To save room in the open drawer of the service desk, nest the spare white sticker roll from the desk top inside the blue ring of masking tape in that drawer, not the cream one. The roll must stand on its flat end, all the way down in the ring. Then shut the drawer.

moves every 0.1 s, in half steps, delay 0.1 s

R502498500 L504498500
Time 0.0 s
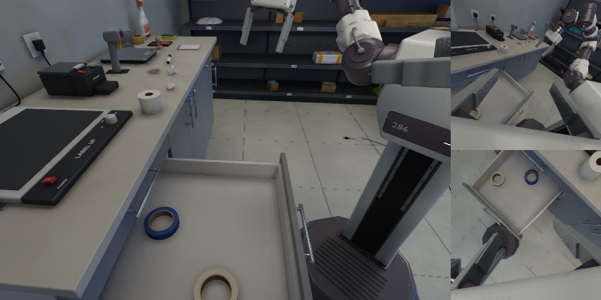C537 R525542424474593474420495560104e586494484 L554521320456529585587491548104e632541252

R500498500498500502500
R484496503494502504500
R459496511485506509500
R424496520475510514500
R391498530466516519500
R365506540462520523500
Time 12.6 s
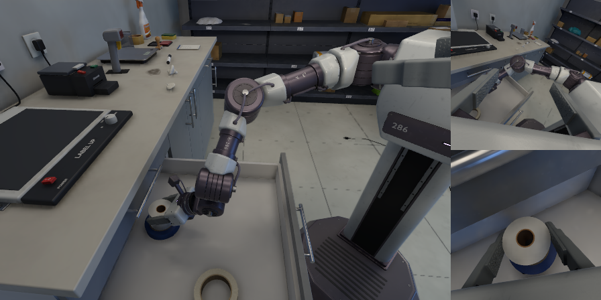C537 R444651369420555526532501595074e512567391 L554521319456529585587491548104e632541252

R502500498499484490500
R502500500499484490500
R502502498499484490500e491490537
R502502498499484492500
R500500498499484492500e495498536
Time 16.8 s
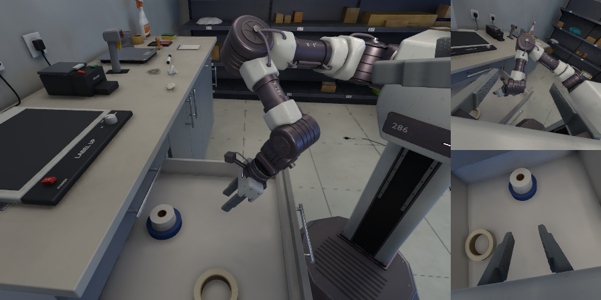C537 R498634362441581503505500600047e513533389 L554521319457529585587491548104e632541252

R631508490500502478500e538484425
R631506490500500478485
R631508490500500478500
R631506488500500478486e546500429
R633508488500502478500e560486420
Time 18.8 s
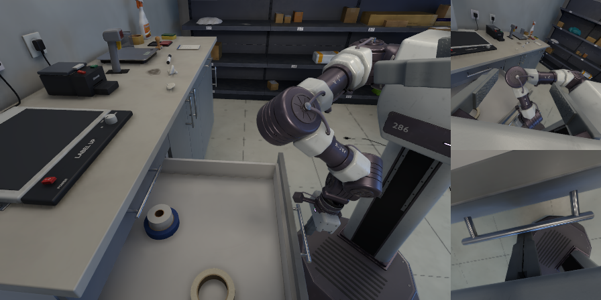C537 R562666356477597502506500600000e532558354 L554521319456529585587491548104e632541252

R389500512501502518500
R379498511501500518500e448498572
R377498513501500518500e448504580
R377498513501500518500e452502579
R379498513500500520500e462510573
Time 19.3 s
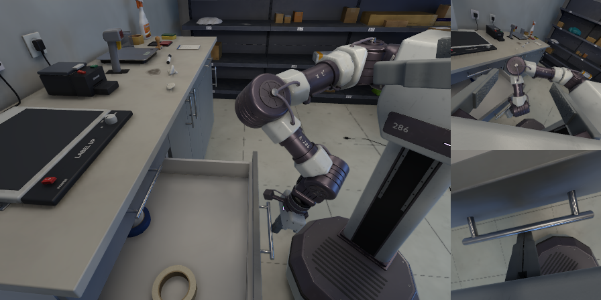C537 R533666359463593503507500600000e521557368 L554521319456529585587491548104e632541252

R379498513500500520500e469510570
R379498513500502520500e470514572
R379498513501502518500e477516570
R381498513501502518500e478526575
R381496513500500520500e483528571
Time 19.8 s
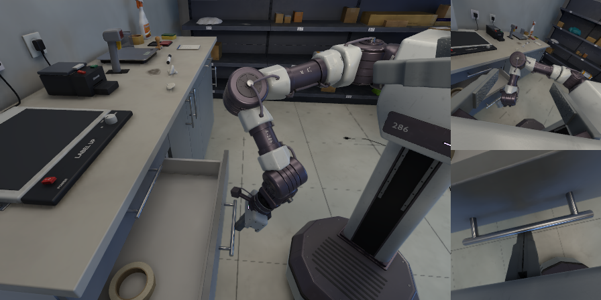C537 R504666361450586504508500600000e513559386 L554521319456529585587491548104e632541252

R379496511500500520500e487530567
R381496511500500520500e492528558
R381496513500502520500e497524540
R383496511501502518500e498514524
R385496509501500518500e500518522
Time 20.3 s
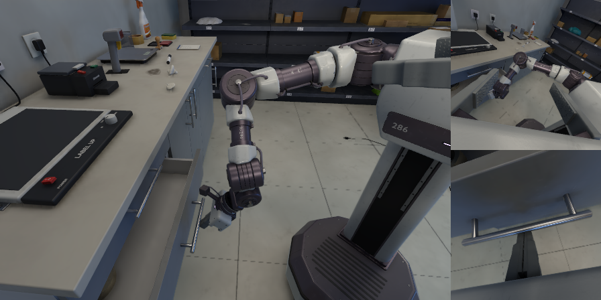C537 R475666364437577506509500600000e510565401 L554521319456529585587491548104e632541252

R393496508501500514500e501518516
R413496507499500510500e502512506
R432496503
R450494500
R462496499
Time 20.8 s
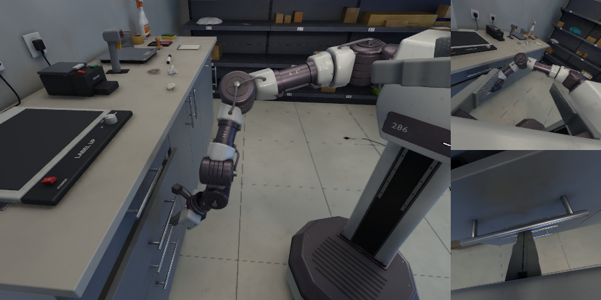C537 R452666367431572507509500600000e510567405 L554521320456529585587491548104e632541252

R472498500
R478498500
R484498501
R486498501
hold
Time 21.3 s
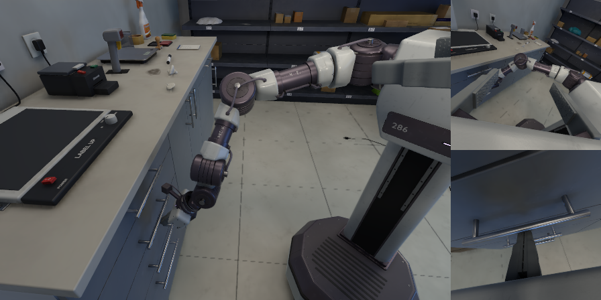C537 R445666367431572506509500600000e510568404 L554521319456529585587491548104e632541252

hold
hold
R512494499
R532492496500500500523
R559486494500500498500
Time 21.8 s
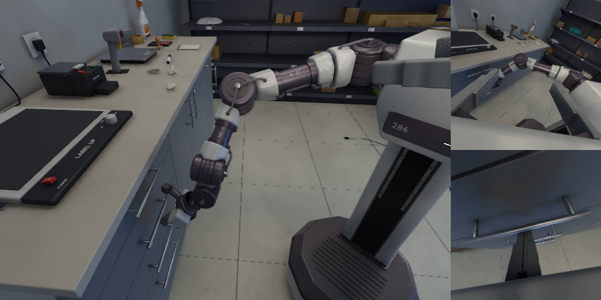C537 R446666367431572506509500600000e510568404 L554521319456529585587491548104e632541252

R577476494500500496540
R585464492499500492540
R587458493499500490540
R583456494499500488540
R577456494501502490540
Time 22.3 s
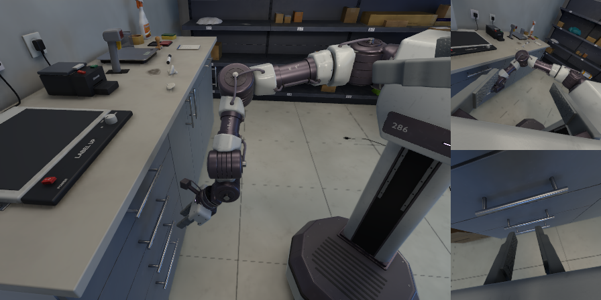C537 R464659365435576505508501600040e509563407 L554521320456529585587491548104e632541252

R560466497501502492540
R544476495500502494540
R524488500500500496540
R512494499500500498533
hold
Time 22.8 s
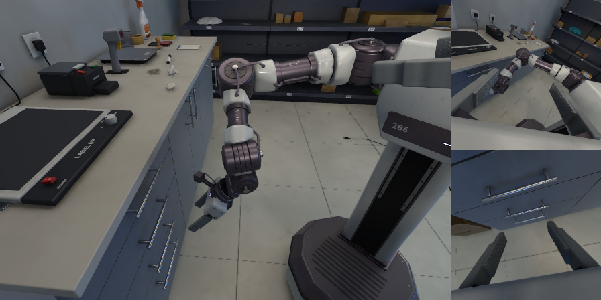C537 R475653364439579505509500600085e508559407 L554521319456529585587491548104e632541252

R502498500
hold
hold
hold
hold
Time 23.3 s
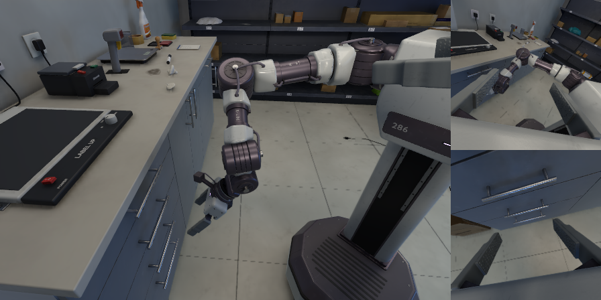C537 R475653364439579505509500600104e508559407 L554521319456529585587491548104e632541252

hold
hold
hold
hold
hold
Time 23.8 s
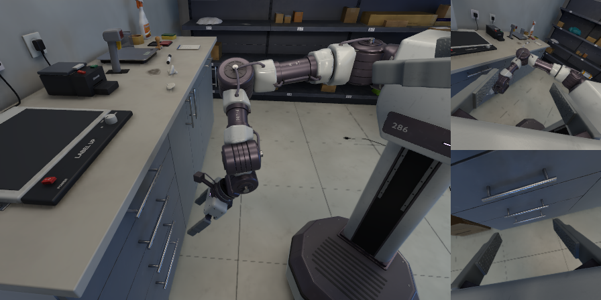C537 R475653364439579505509500600104e508559407 L554521319456529585587491548104e632541252

done
